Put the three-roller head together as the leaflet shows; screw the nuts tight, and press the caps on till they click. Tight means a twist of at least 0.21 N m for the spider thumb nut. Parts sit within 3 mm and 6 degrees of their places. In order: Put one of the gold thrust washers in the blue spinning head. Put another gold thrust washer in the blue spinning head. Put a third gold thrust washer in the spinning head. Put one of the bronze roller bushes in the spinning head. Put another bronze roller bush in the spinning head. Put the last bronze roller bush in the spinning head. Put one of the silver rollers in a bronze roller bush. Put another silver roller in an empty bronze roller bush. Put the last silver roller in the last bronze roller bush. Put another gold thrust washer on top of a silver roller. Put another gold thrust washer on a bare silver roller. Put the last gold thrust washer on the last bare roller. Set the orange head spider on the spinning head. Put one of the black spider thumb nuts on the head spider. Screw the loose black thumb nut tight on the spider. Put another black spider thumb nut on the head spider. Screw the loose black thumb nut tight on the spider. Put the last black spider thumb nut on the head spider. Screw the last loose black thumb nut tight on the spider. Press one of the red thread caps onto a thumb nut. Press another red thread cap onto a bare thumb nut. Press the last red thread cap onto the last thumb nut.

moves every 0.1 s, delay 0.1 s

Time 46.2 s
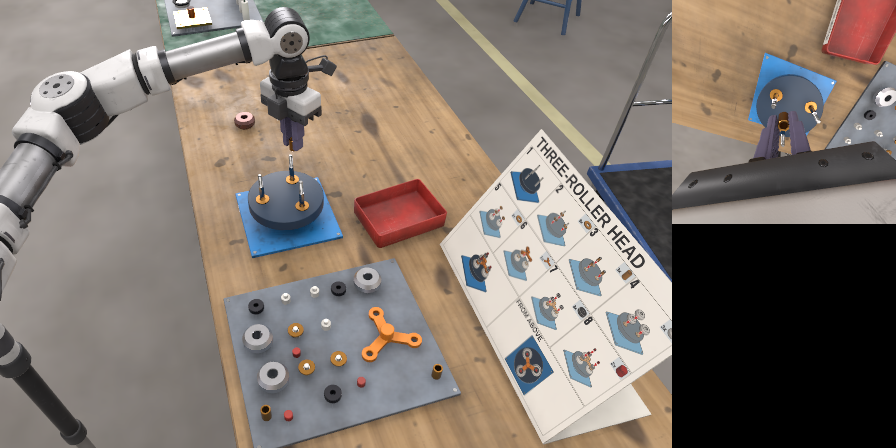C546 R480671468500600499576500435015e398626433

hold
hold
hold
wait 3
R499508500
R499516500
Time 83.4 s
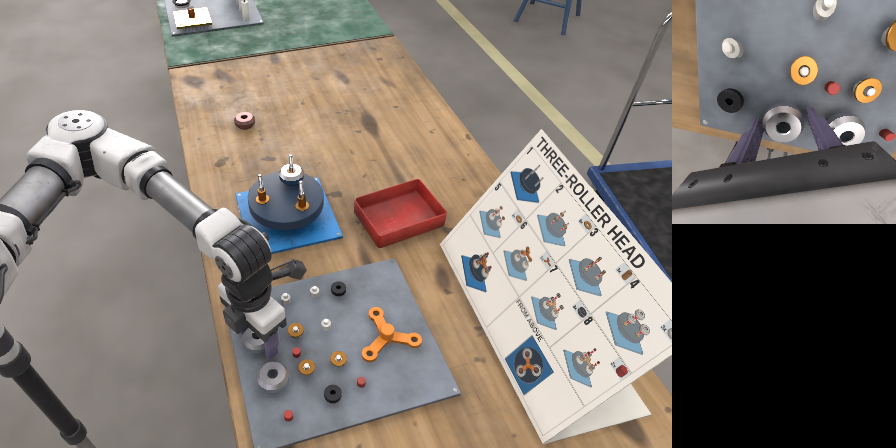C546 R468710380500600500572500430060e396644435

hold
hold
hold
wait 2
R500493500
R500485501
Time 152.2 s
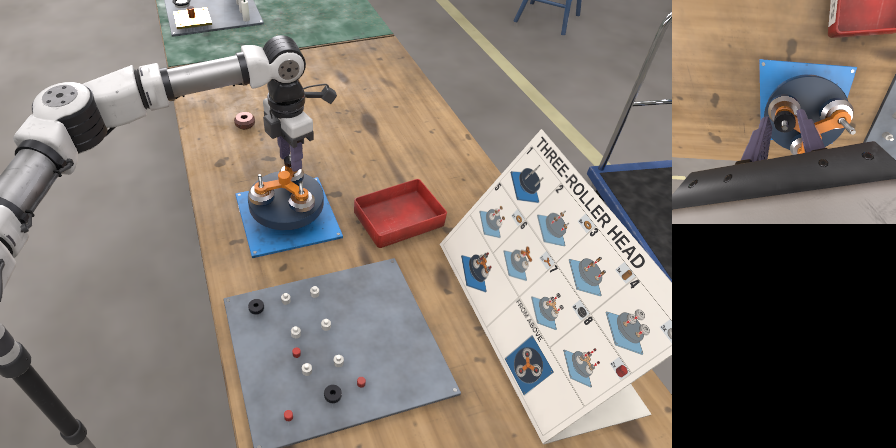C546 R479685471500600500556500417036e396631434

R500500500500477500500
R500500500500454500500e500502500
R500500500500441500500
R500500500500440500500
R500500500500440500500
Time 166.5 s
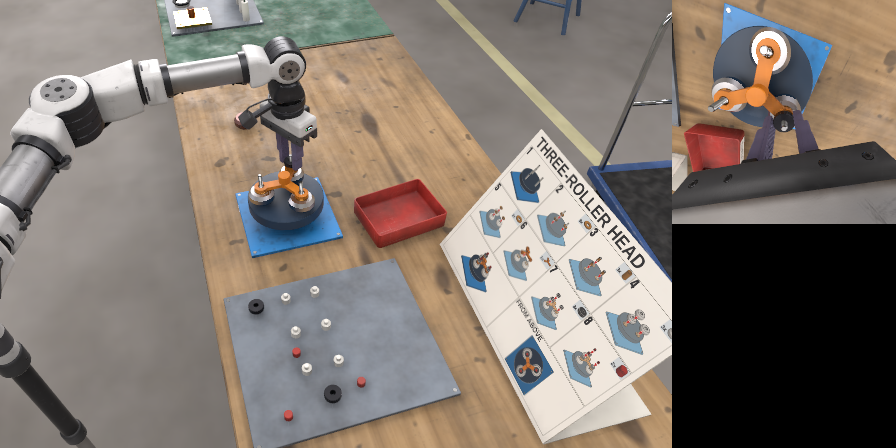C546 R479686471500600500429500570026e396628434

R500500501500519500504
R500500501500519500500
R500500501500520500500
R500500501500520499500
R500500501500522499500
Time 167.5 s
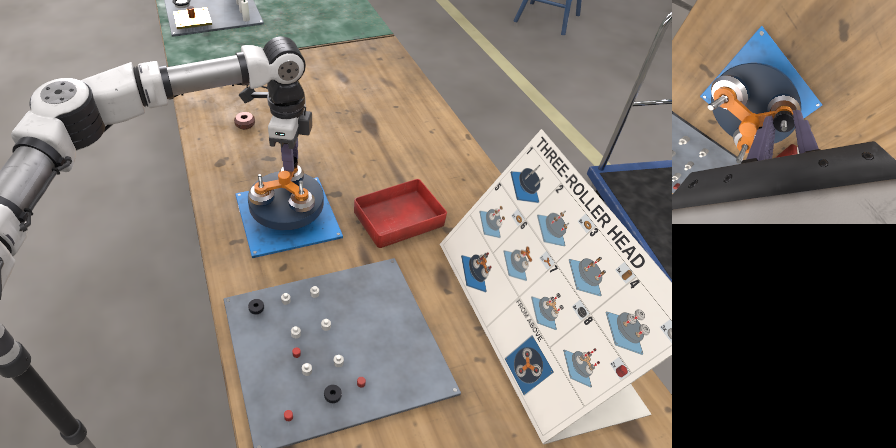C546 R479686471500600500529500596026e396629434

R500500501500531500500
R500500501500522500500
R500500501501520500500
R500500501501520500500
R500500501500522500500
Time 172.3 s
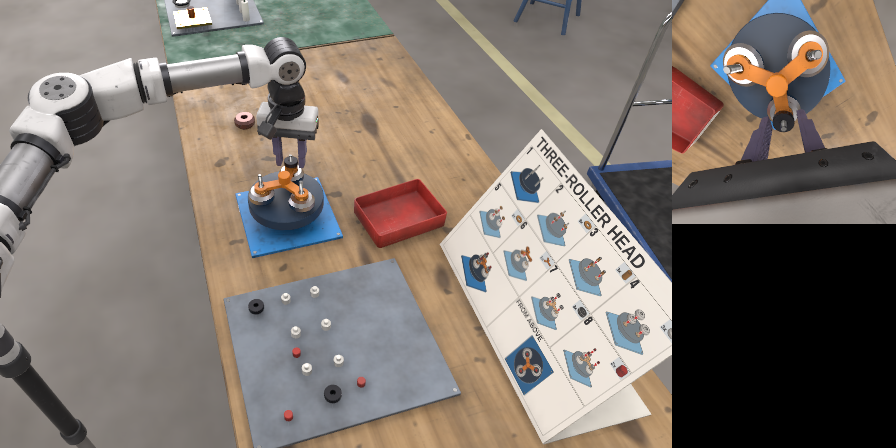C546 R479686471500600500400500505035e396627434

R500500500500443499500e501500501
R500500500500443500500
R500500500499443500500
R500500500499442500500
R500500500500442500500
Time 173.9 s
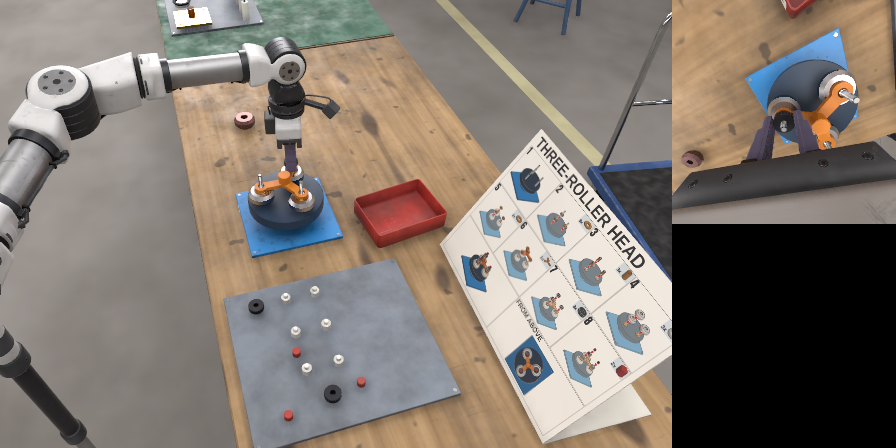C546 R479686471500600500508500400027e397623433

hold
R500500500500523500500
R500500500500546500500
R500500501500560500500
R500500501500560500500
R500500501500560500500
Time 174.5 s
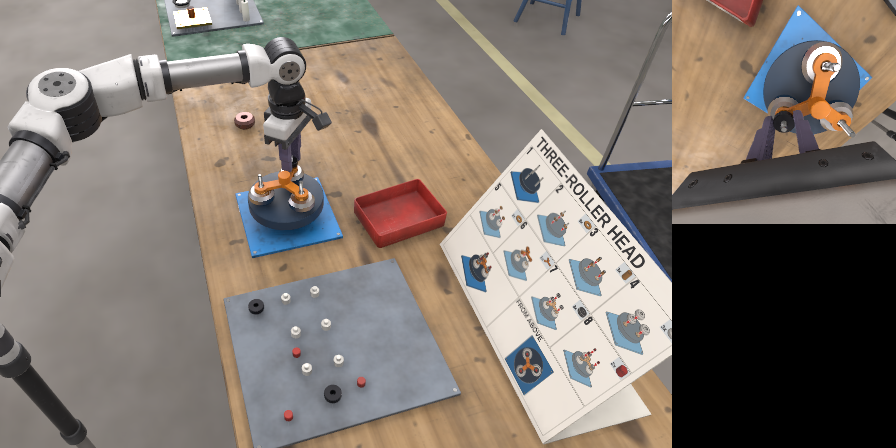C546 R479686471500600500449500414027e397625433

R500500501500560500500
R500500501501561500500
R500500501501561500500
R500500501500560500500
R500500501500560500500
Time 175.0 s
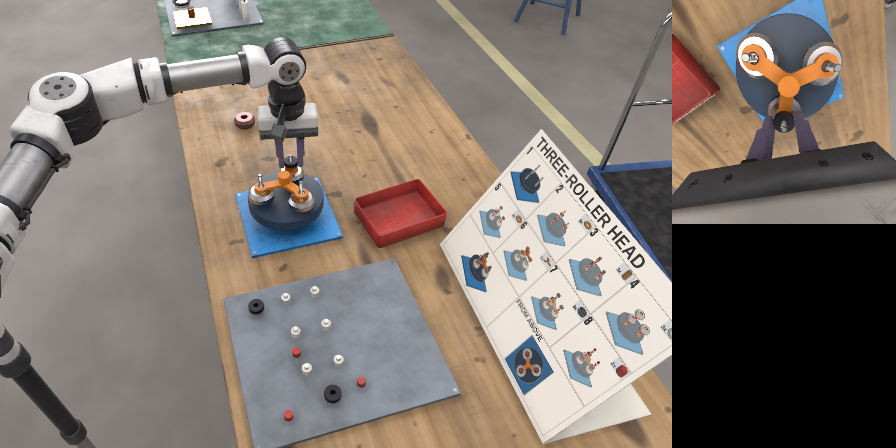C546 R479686471500600500400500500027e396627434

R500500501500560500500
R500500501501561500500
R500500501500561500500
R500500501500560500500
R500500501500560500500
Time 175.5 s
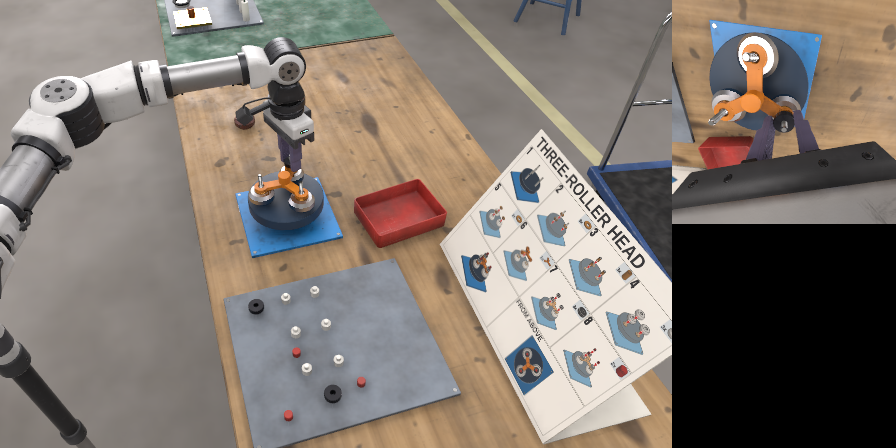C546 R479686471500600500450500586027e396628434

R500500501500558499500
R500500501500545500500
R500500501500531500500
R500500501500522500500
R500500501500520500500
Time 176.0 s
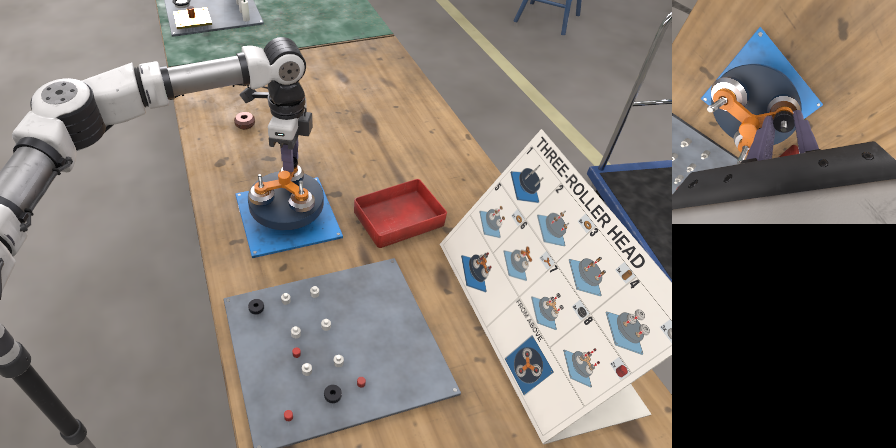C546 R479686471500600499525500597027e396629434

R500500500500520500500
R500500500500520500500
R500500500500520500500
R500500501500520500500
R500500501500520500500
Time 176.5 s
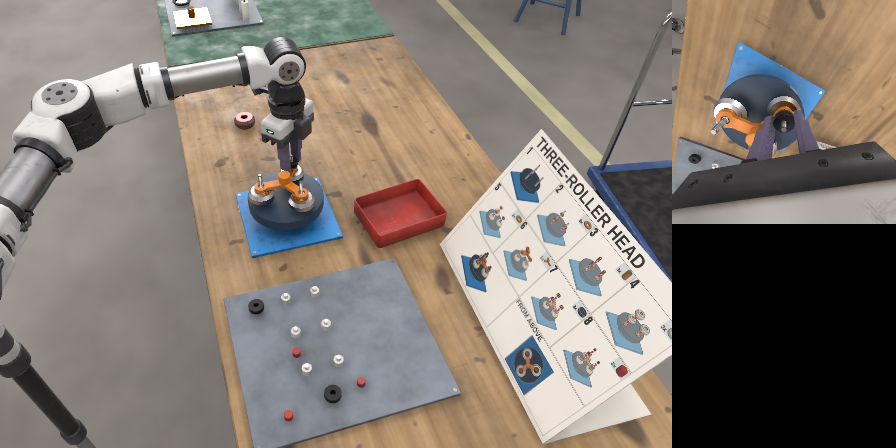C546 R479686471500600499556500583027e396630434

R500500500500519500500
R500500500500519500500
R500500500500522500500
R500500500500536500500
R500500500500547500500
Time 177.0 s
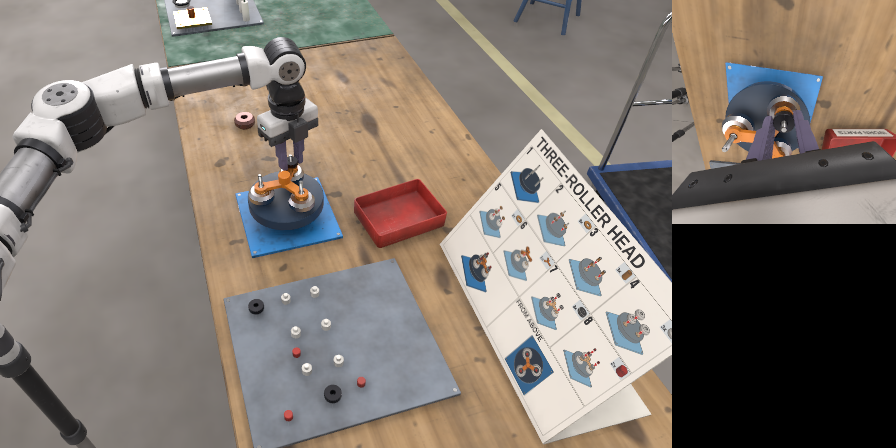C546 R479686471500600499582500557027e396630434

R500500500500543500500
R500500500500530500500
R500500500500522500500
R500500500500520500500
R500500500500520500500
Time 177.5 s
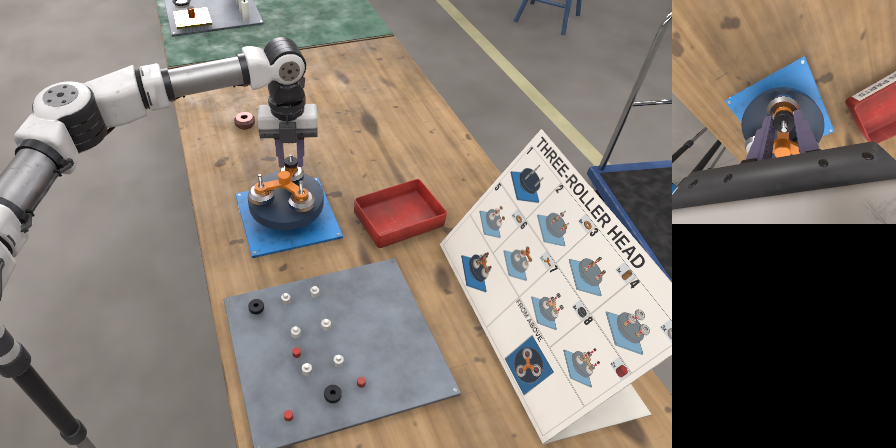C546 R479686471500600499600500501027e396631434

R500500500500523500500
R500500500500535500500
R500500500500547500500
R500500500500543500500
R500500500500529500514
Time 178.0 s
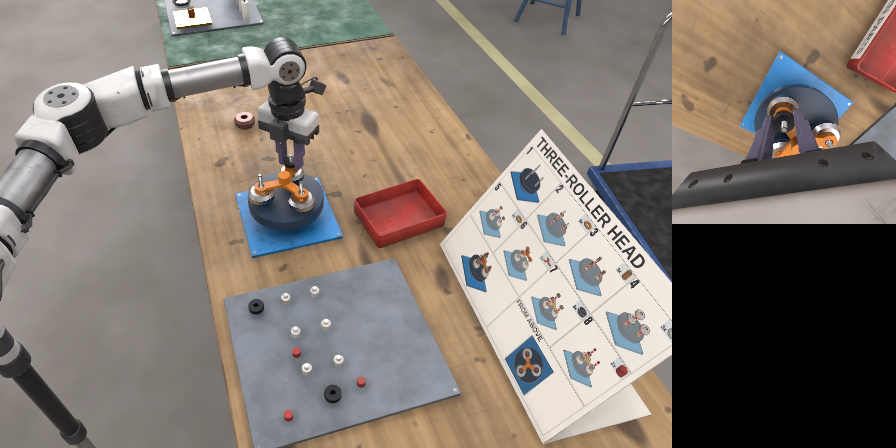C546 R479686471500600500584500445027e397631434

R500500500500514500509
hold
hold
hold
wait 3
R500500500500479499500e499504501
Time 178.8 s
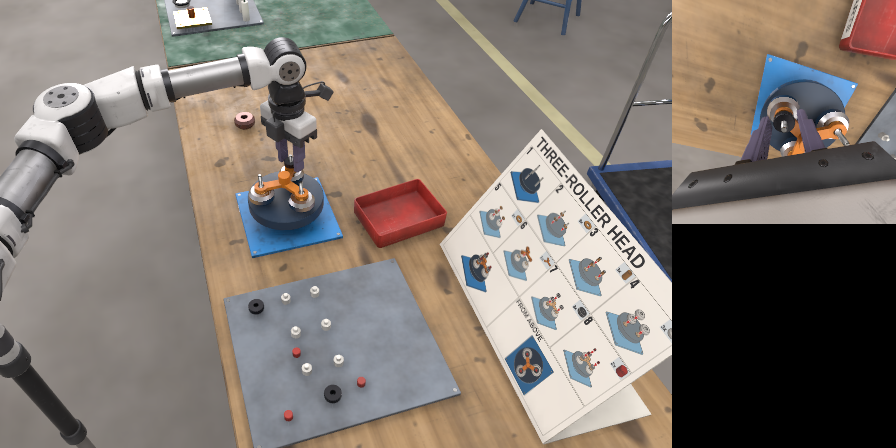C546 R479686471500600500573500431036e397632434

R500500500500456499500
R499501500500443500500
R500500501500443500500
R500500500500443500500
R500500500500443500500
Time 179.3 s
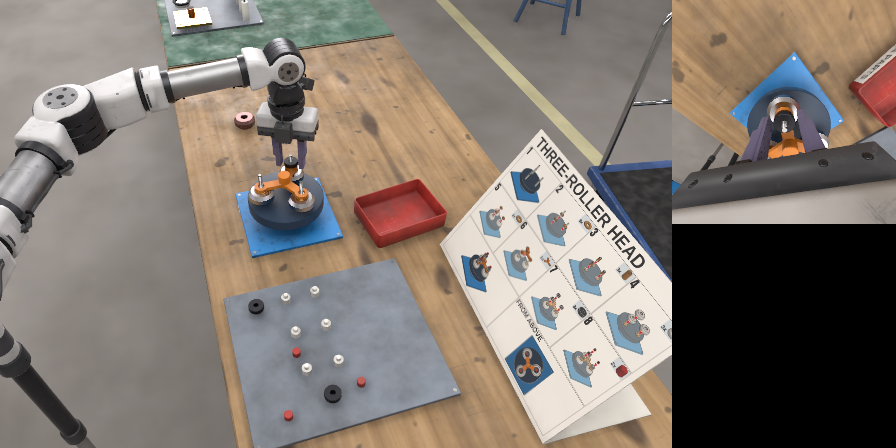C546 R479687471500600500600499491036e396632434

R500500500500442500500
R500500500500442500500
R500500500500442500500
R500500500499443499500
R500500500500443499500
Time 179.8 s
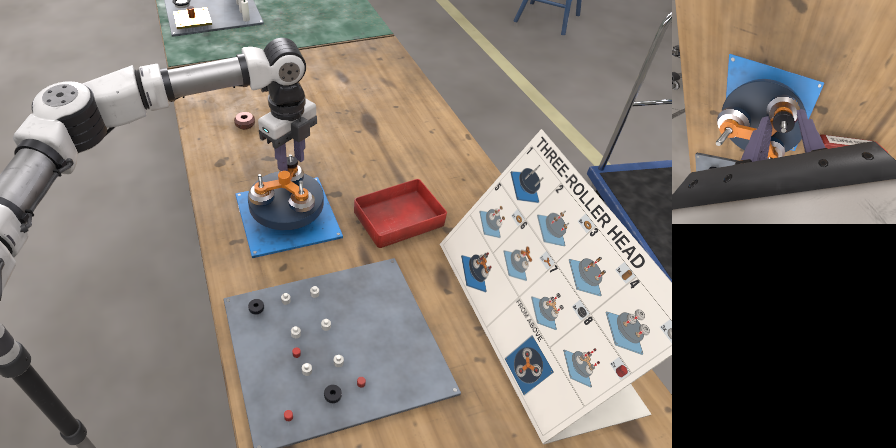C546 R479686471500600500562500579036e396631434

R499500500500443500500
R500500500500442500500
R500500500500442500500
R500500500500442500500
R500500500500443500500
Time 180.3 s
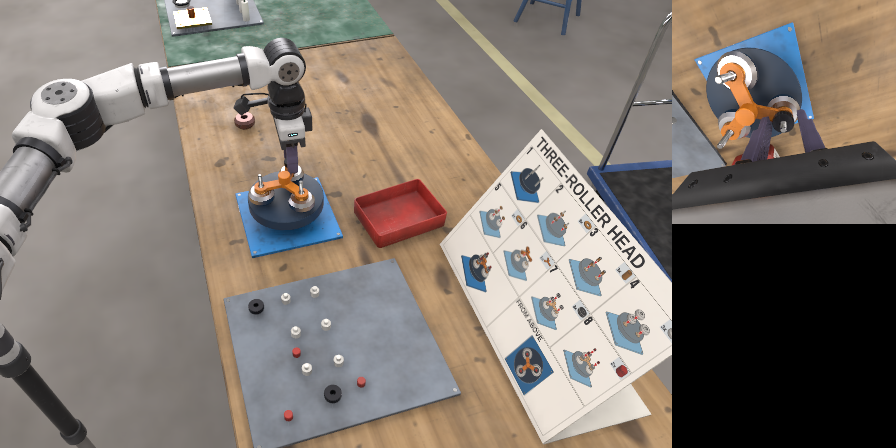C546 R479687471500600500468500595036e396629434

R500500500500443499500
R500500500500443499500
R500500500500442500500
R501500500500442500500
R501500500500443500500
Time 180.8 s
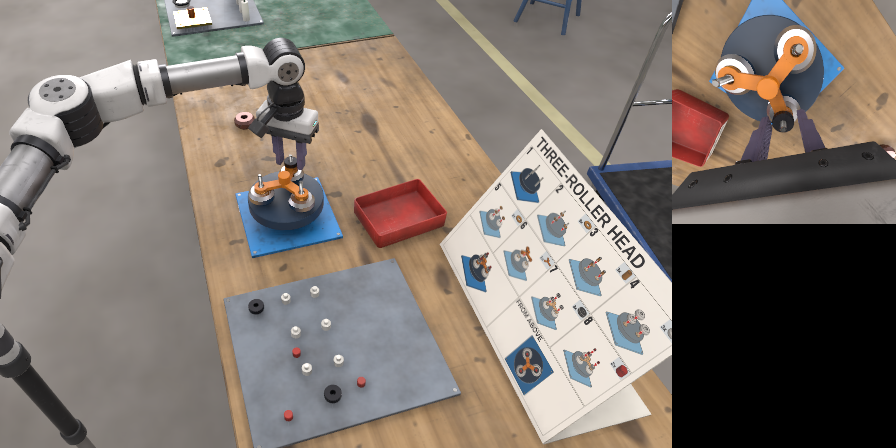C546 R479687471500600500403500525036e396628434

R500499500500443500500
R500499500500443500500
R500500500500442499500
R500501500500442499500
R499500500499442500500
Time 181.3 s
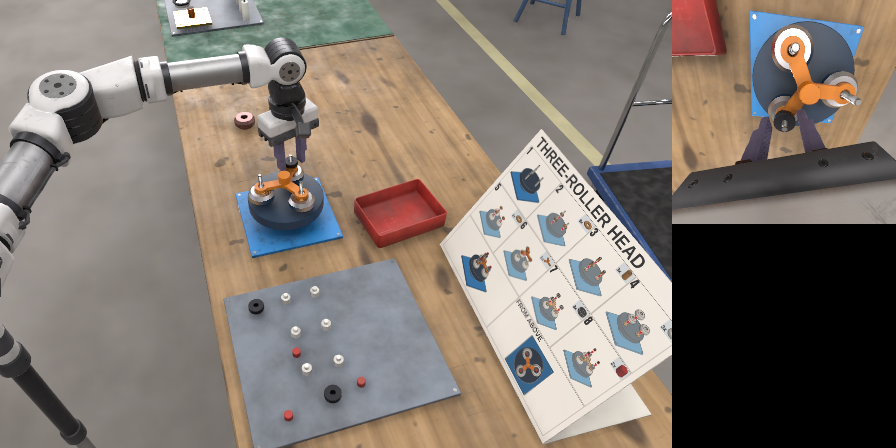C546 R479686471500600500426500433036e397625433

R500499500499443500500e502500500
R500500500500446500500
R500501500500465500500
R500500500500485500500
hold
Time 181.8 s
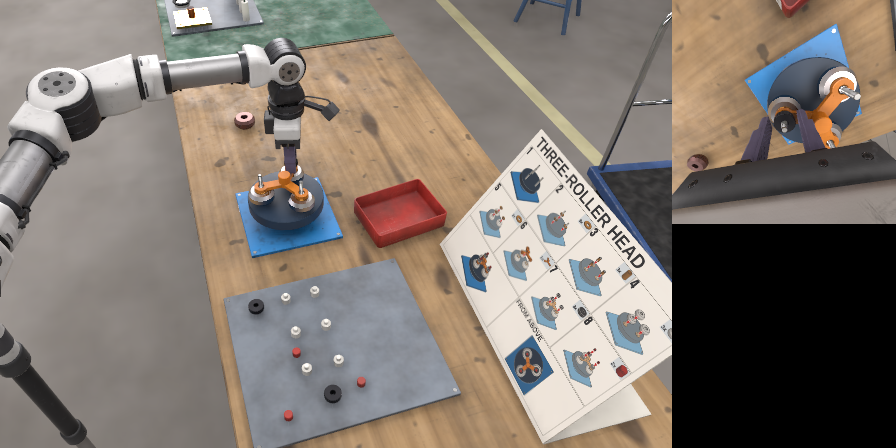C546 R479687471500600500505500400036e397624433

R500500500500500500480
hold
hold
hold
hold
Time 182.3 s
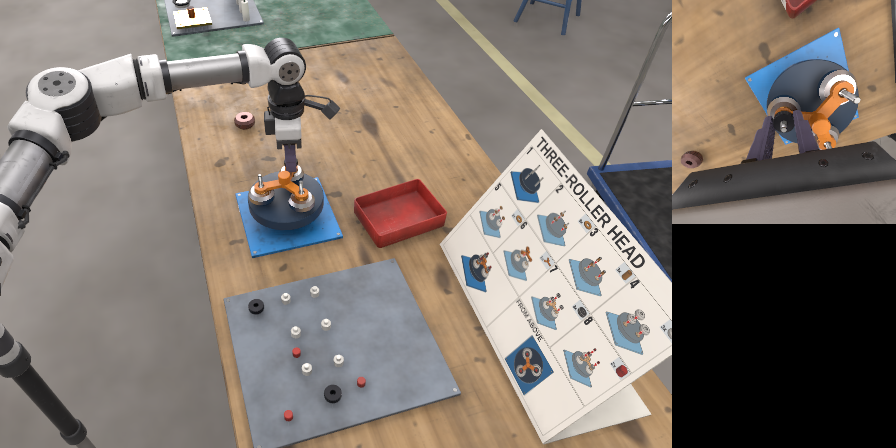C546 R479686471500600500508500400026e397624433

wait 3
R500500500500523500500
R500500501500546500500
R500500501500559500500
R500500501500559500500
R500500501501559500500
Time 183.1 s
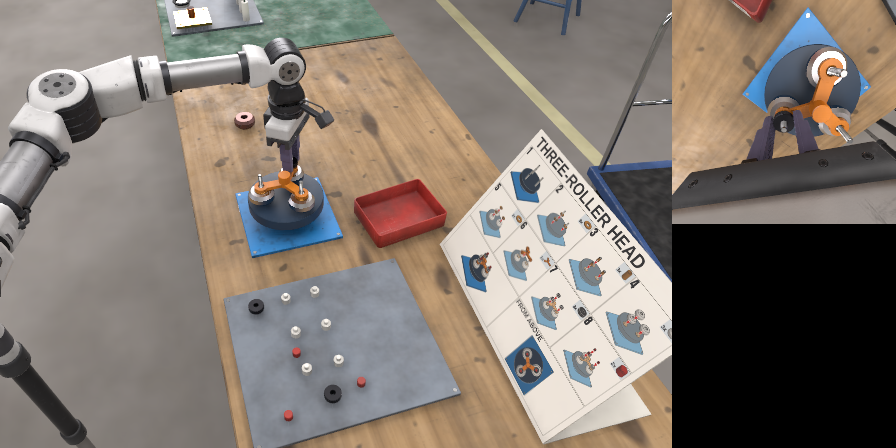C546 R479687471500600499459500409026e397625433

R500500501501560500500
R500500501501560500500
R500500501500560500500
R500500501500559500500
R500500501500559500500
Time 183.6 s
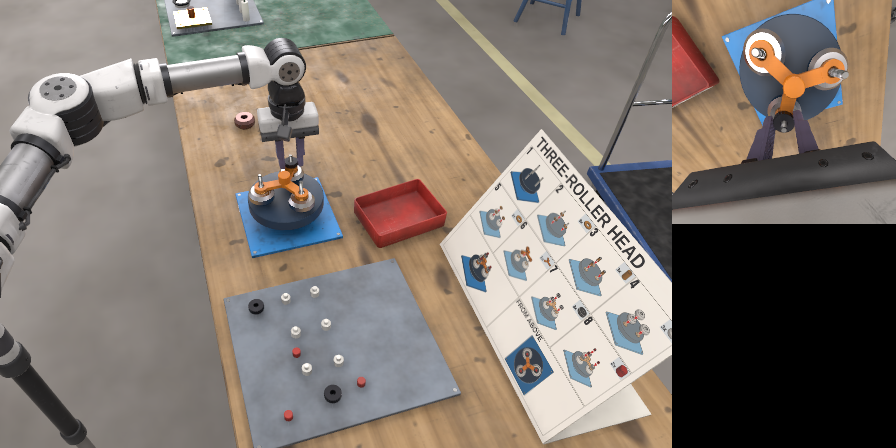C546 R479687471500600500401500488026e396627434

R500500501501560500500
R500500501501560500500
R500500501500560500500
R500500501500560500500
R500500501500560500500
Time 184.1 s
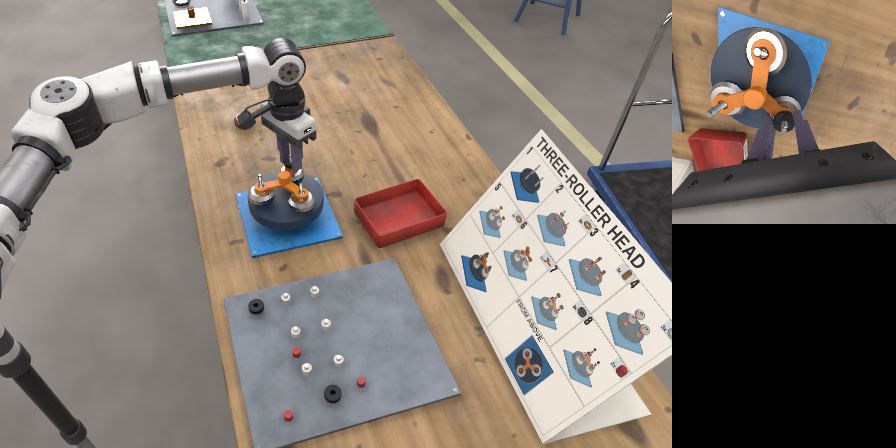C546 R479687471500600500438500579026e396629434

R500500501500560500500
R500500501500559500500
R500500501500558500500
R500500501501552500500
R500500501501545500500
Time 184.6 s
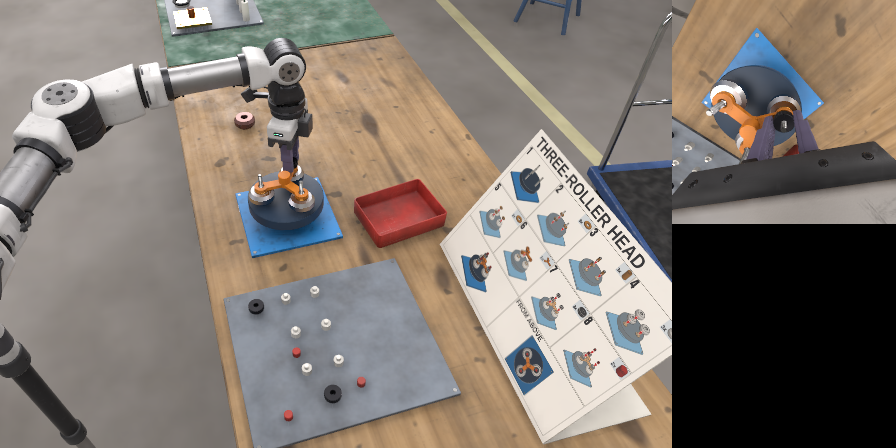C546 R479687471500600499535500594026e396630434

R500500501500537500500
R500500501500531500500
R500500501500525500500
R500500501500521500500
R500500501500517500500
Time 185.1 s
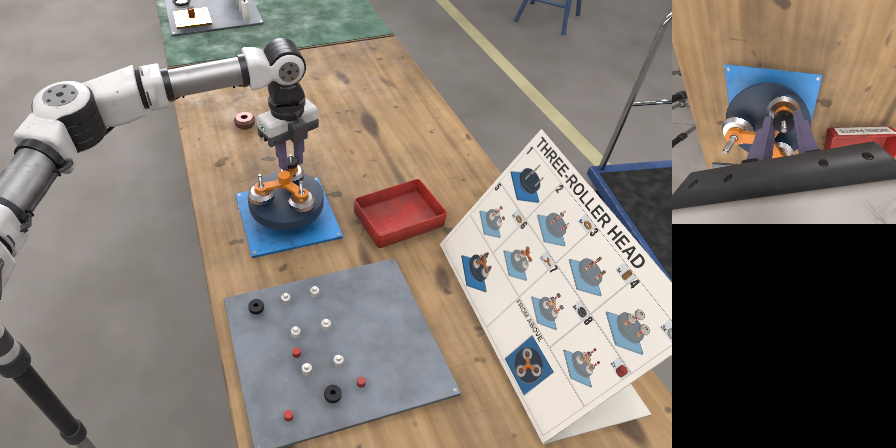C546 R479687471500600499583500555026e396631434

R500500501500514500500
R500500501500508500500
hold
hold
R500500501500508500500
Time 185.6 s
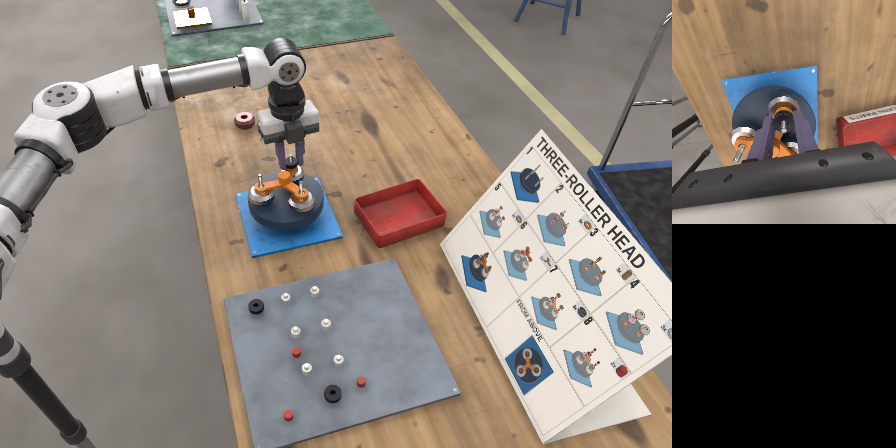C546 R479687471500600499593500537026e396631434

R500500501501517500500
R500500500501522500500
R500500500500521500500
R500500499500518500500
R500500499500514500500
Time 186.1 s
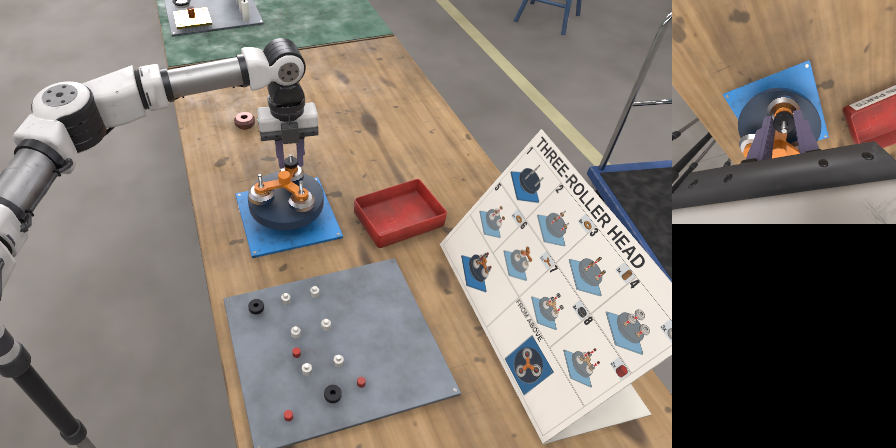C546 R479687471500600500599500514027e396631434

R500500500500509500500
hold
hold
hold
R500500500500506500500
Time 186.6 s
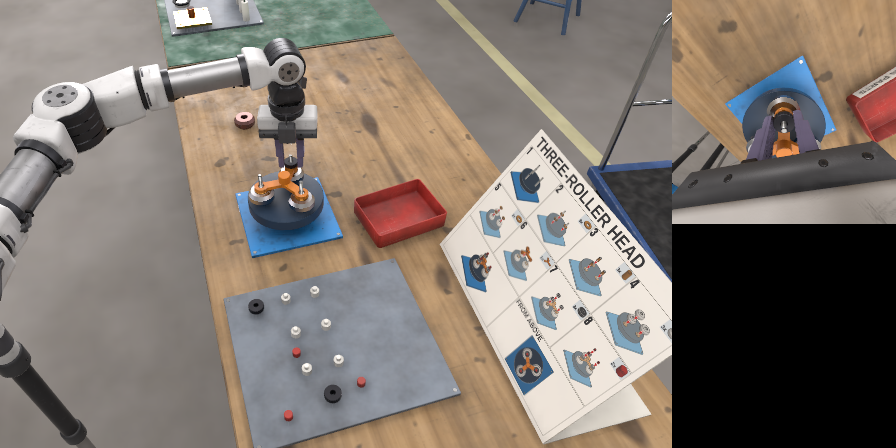C546 R479687471500600500600500500027e396631434

R500500500500513500500
R500500500500516500500
R500500500500513500500
R500500500500508500500
hold
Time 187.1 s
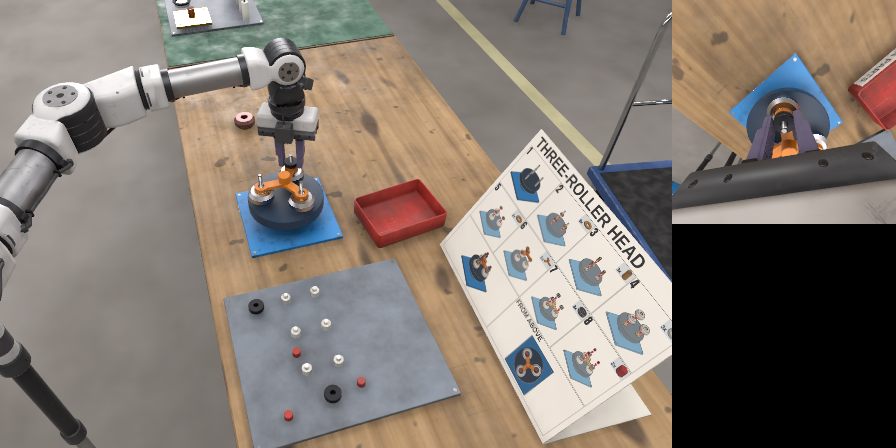C546 R479687471500600500599499483026e396631434

hold
R500500500500501500515
R500500500500501500510
hold
hold
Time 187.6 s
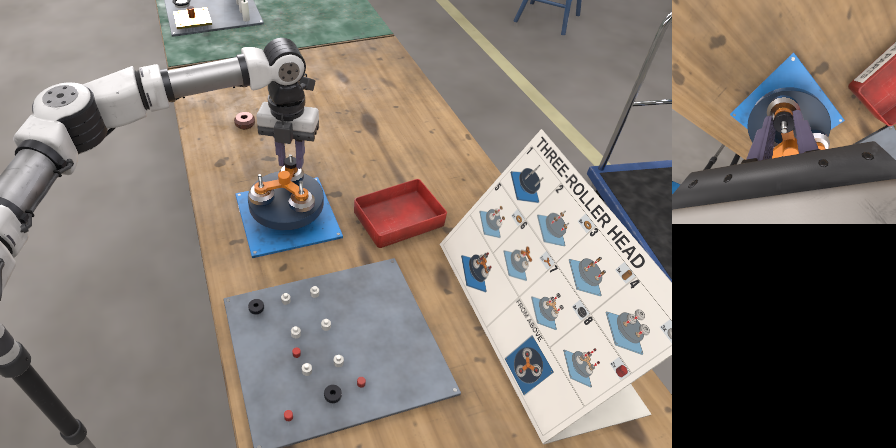C546 R479687471500600500598499480033e396631434

R500499500500500500500
R500492499500499500500
R499483499500498500500
R499476496500493500500
R498474492500488500500
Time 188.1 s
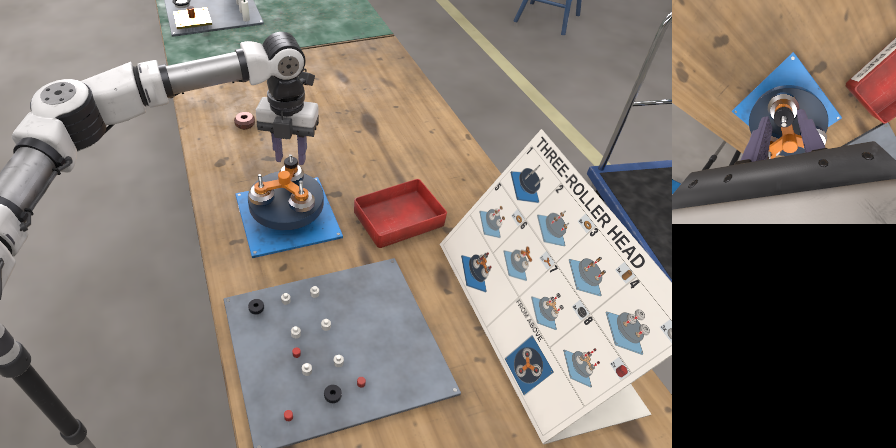C546 R479682471500600500598499481036e396630434

R497477484500484500500e492491500
R496482478500482500500
R496488474500480500500
R495493472500480500500
R495497471499480500500
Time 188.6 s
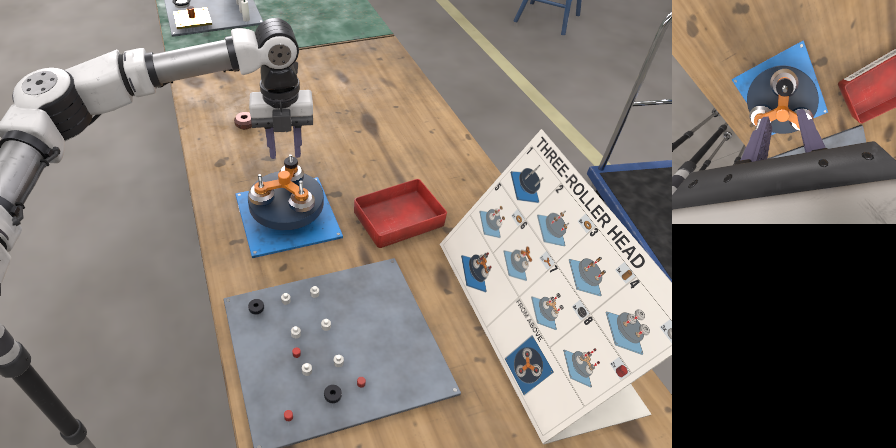C546 R477673461500600500599500511036e392625434

R495500470499481500500
R495502470499481500500
R495503471500481500500
R495505471500480500500
R495507471499480500500
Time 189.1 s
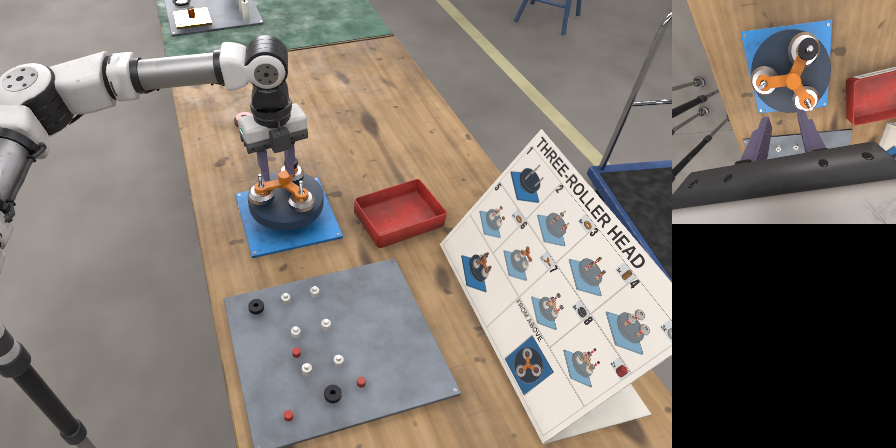C546 R474674447500600500590499543036e385623434

R495509472499480500500
R495509472499481500500
R496511473500481500500
R496512473500480500500
R496514474500480500500
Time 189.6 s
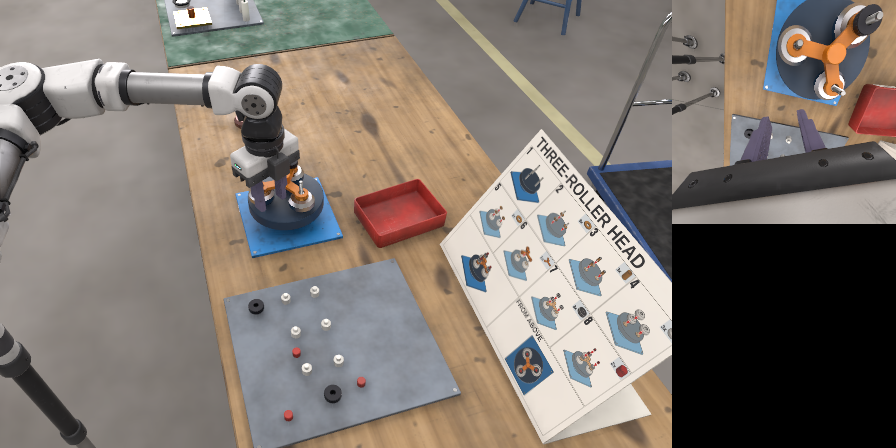C546 R472678433500600500570500571036e382623434

R496515474499481500500
R495516475499481500500
R496516475499480500500
R496517476500480500500
R496517476500481500500
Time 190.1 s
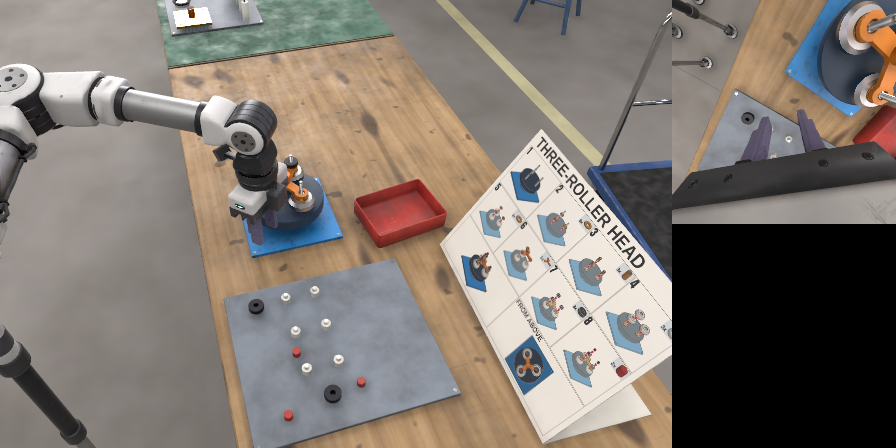C546 R469686420500600500542500591036e380623434

R496517476500481500500
R496517476500481500500
R496517475500480500500
R496517475500480500500
R496517476499481500500
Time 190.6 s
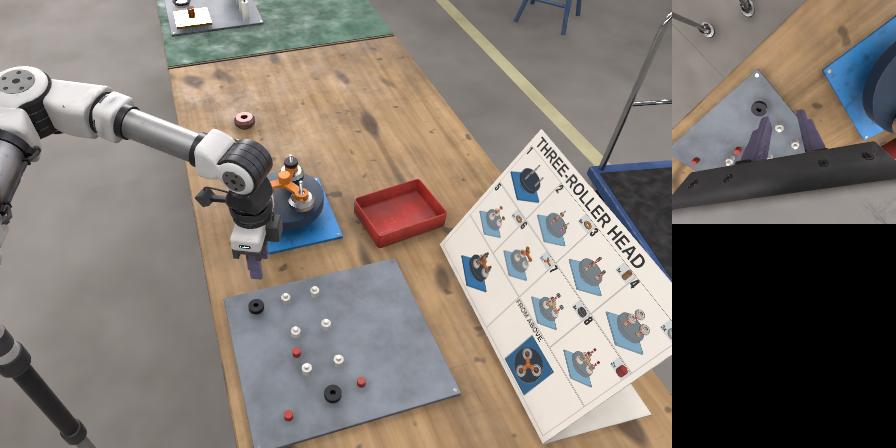C546 R467695408500600500510500600036e382625434

R496516477499482499500
R497514481500485499500
R497510485500490500500
R498506492
hold
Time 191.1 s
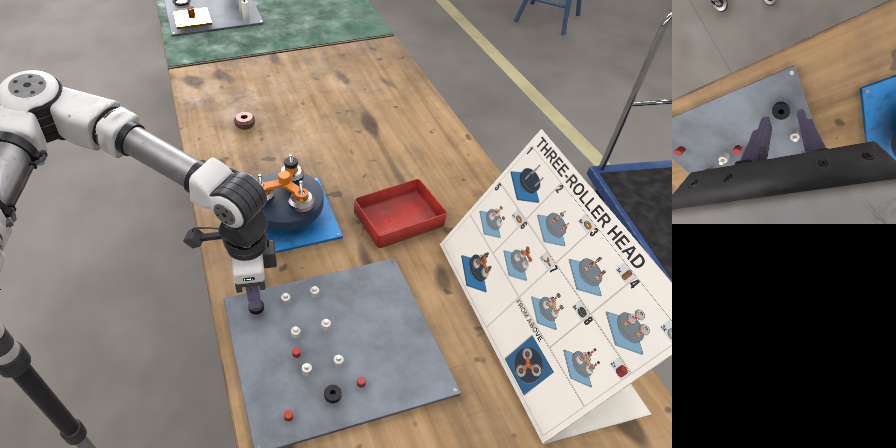C546 R465701398500600500485500599036e384626435

R500500500500500500500
hold
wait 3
R500510500
R501519499
R501522499
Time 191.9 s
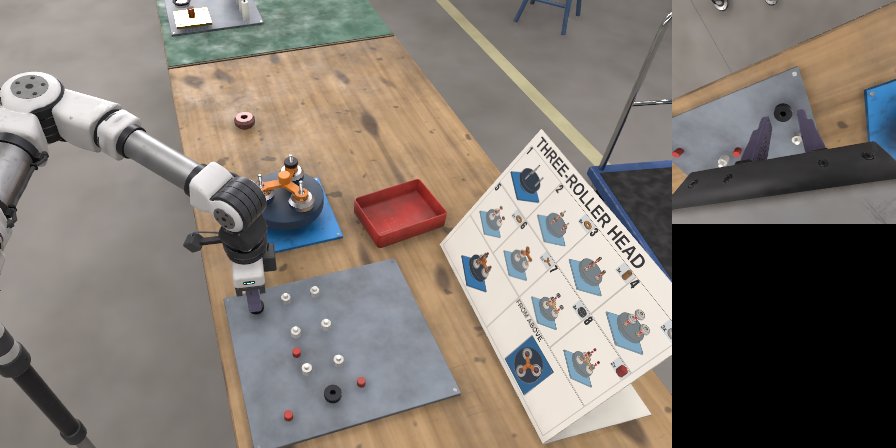C546 R465704398500600500485500599036e385627435

R500517500
R500510500
hold
hold
R499500500500500500481
hold
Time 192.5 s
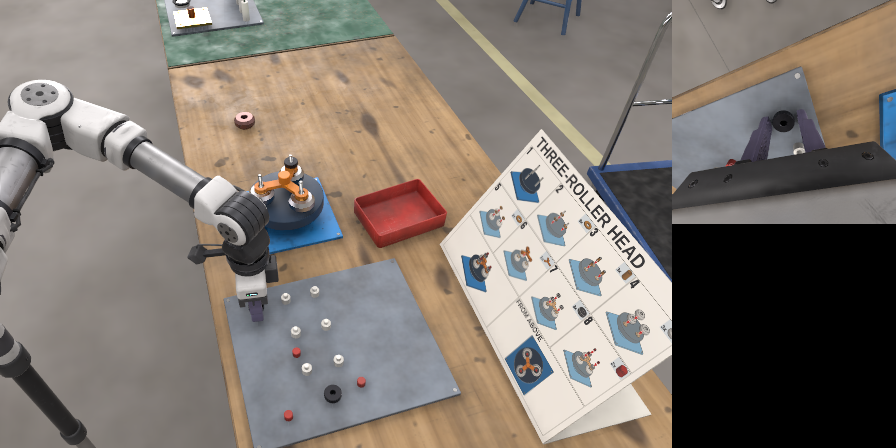C546 R466710398500600500485500599036e386631435

R500500500
hold
hold
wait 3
R500493500
R500485500
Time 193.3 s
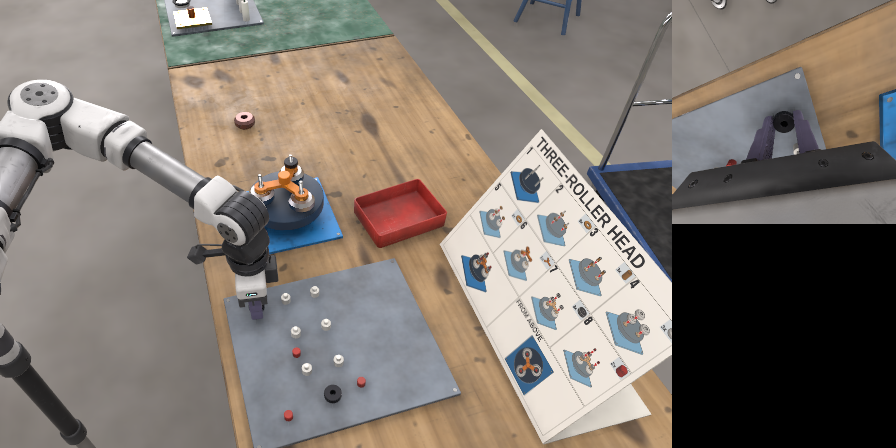C546 R465710398500600500485500599027e386631435

R500477500500499500500
R500474501500498500500
R500475504500494500500
R499477507500489500500
R499479511500484500500
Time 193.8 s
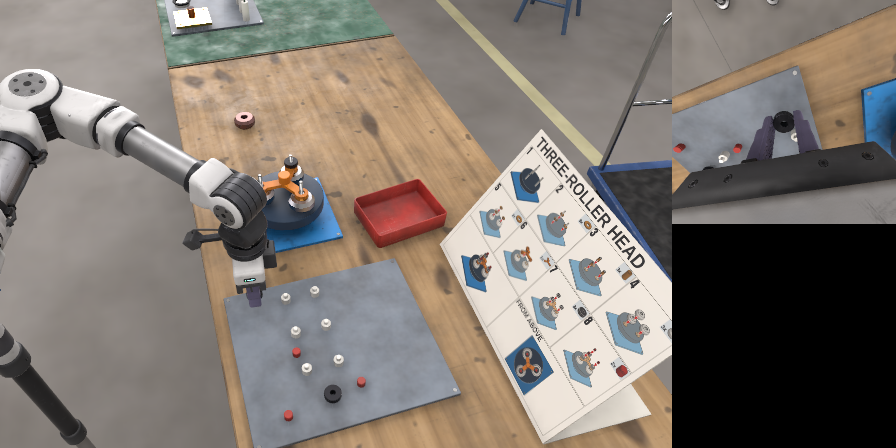C546 R465700398500600500481500598027e384625435

R500480513500482500500
R500483515500480500500
R500484517500480500500
R499486519500480500500
R499487519500481500500
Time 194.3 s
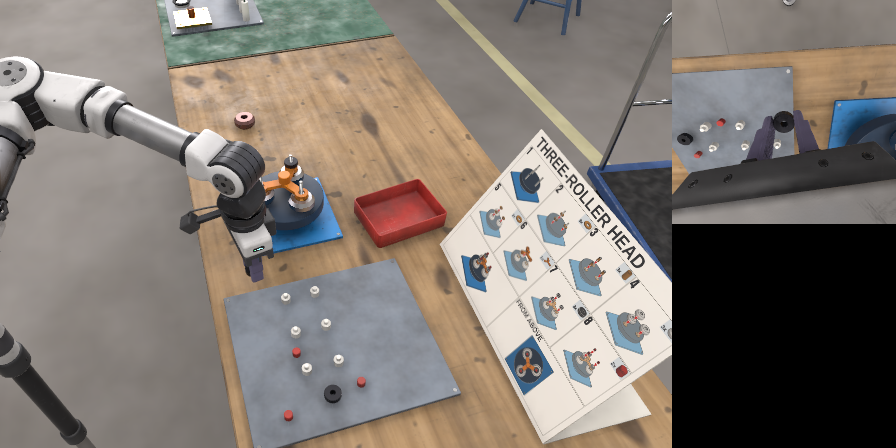C546 R465690405500600500452500588027e380620433

R499488520500481500500
R500488520500480500500
R500488520500480500500
R499488520500480500500
R499488520500481500500
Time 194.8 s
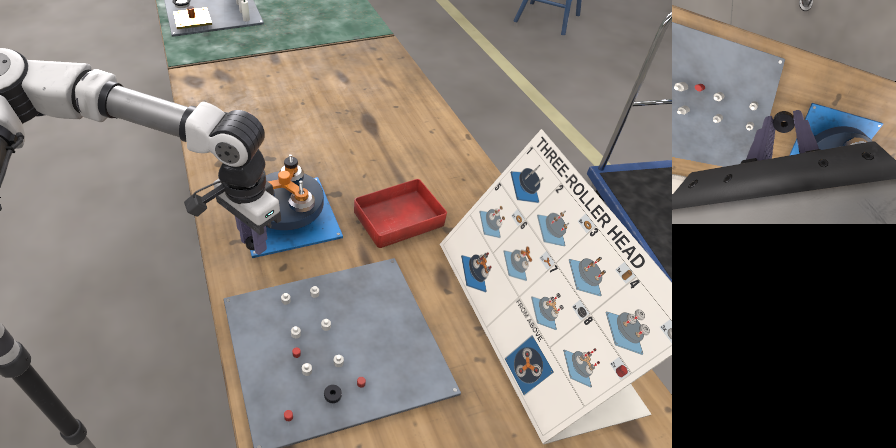C546 R465684415500600500425500566027e377616432

R499488520500481500500
R500487520500481500500e497495498
R500488520500480500500e497495498
R500488521500480500500e498495498
R499489521501480500500
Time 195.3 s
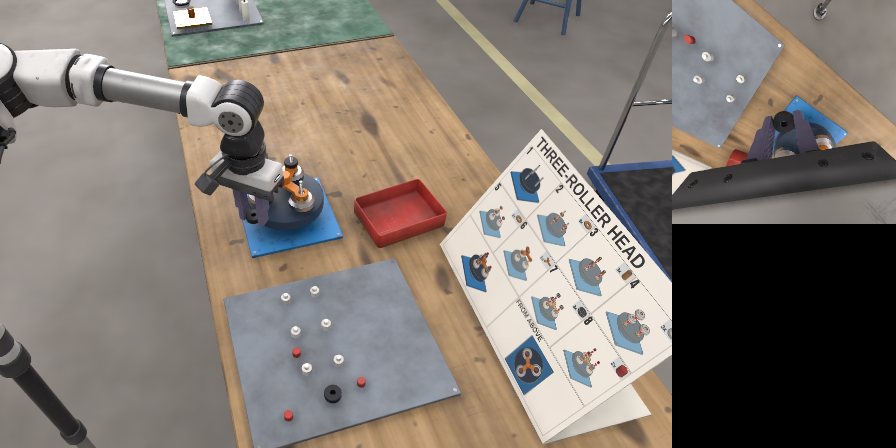C546 R465678425500600499407500538027e375613431

R499490521500481500500
R499491521500481500500
R499491522500480500500
R500492522501480500500
R500493522500480500500
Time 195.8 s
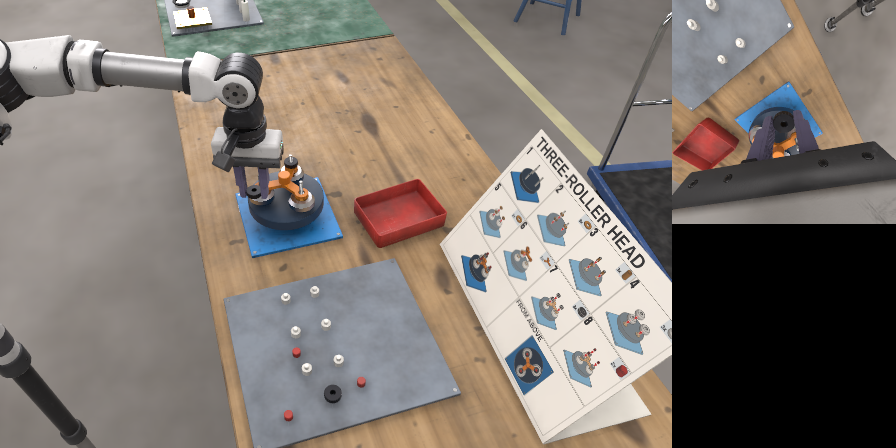C546 R465673435500600499400500504027e375609430

R500494522500481500500e501505502
R499495523500481500500e502513505
R499496523500480500500e502510504
R499497523500480500500
R500497523501481500500
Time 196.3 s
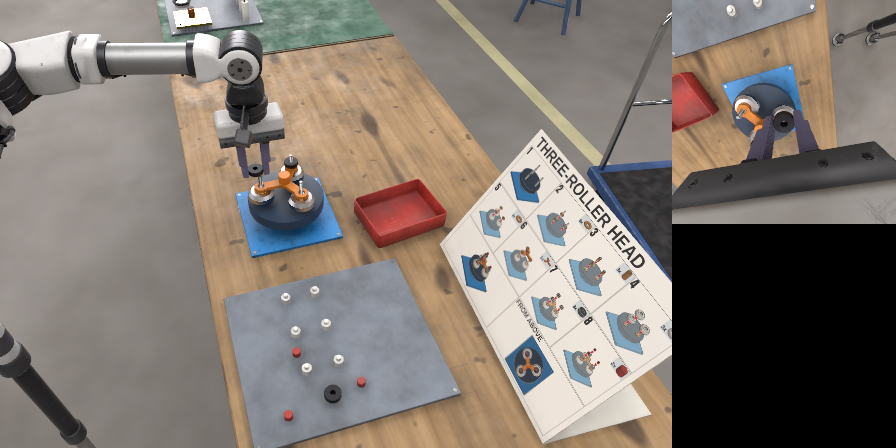C546 R465670447500600499404500470027e376612431

R500498520501486500500
R500499516501490500500
R499500510500495500500
hold
hold
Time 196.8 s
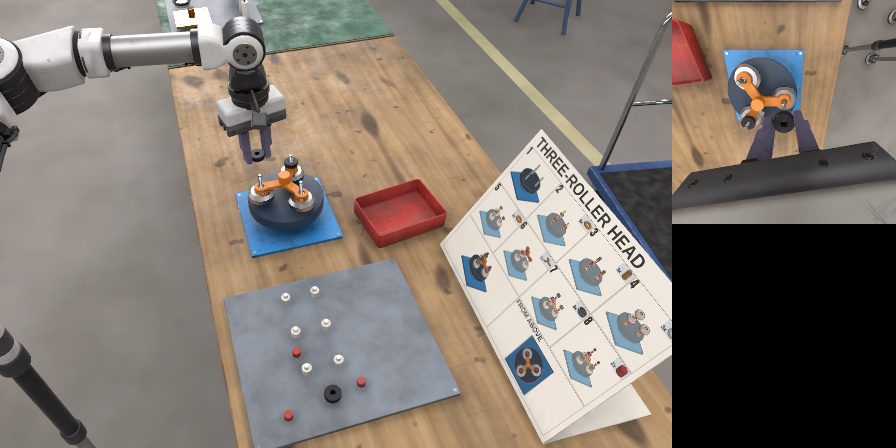C546 R465669456500600500414500450027e378611431

hold
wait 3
R500507500
R500514500
R500520500
R500521500
